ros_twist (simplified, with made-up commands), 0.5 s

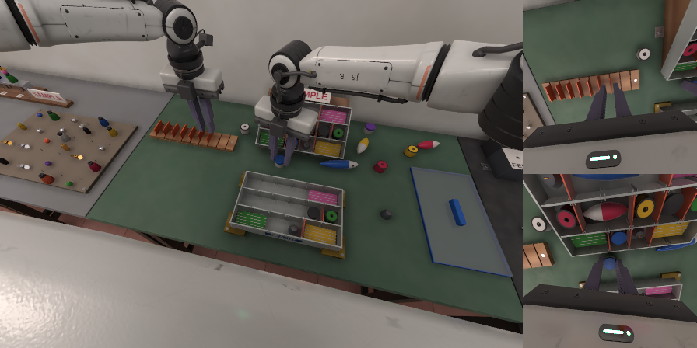R 495 41 28, 0 -1 -100, -27 -96 1, 29. L 531 263 61, 0 0 -100, 0 -100 0, 17. Base. Camera 139 15 483, 54 12 -84, 22 -98 0

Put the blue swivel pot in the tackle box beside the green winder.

right_twist: {linear: {x: -0.006, y: -0.001, z: 0.035}, angular: {x: 0.00, y: 0.00, z: 0.01}}
right_gripper: {position: 0.025}
left_twist: {linear: {x: 0.000, y: 0.000, z: 0.000}, angular: {x: 0.00, y: 0.00, z: 0.00}}
left_gripper: {position: 0.017}
cmd_vel: {linear: {x: 0.000, y: 0.000}, angular: {z: 0.000}}
